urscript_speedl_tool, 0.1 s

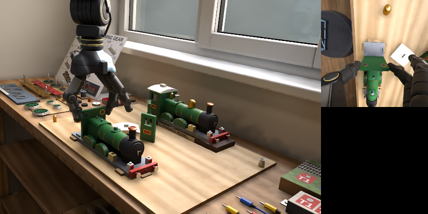R -171 293 845, 2 100 3, 74 -3 67, 71, tips 0 -49 176, 30 99 174, 0 46 178, -30 102 173. Camera 397, 2 30 95, 100 -7 0

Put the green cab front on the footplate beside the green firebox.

speedl(in_tool([0.006, 0.002, 0.010, 0.00, 0.00, 0.00]), a=5)
rq_move(160)
set_thumb([0.000, 0.000, 0.000])
set_index([0.000, 0.000, 0.000])
set_middle([0.000, 0.000, 0.000])
set_ring([0.000, 0.000, 0.000])
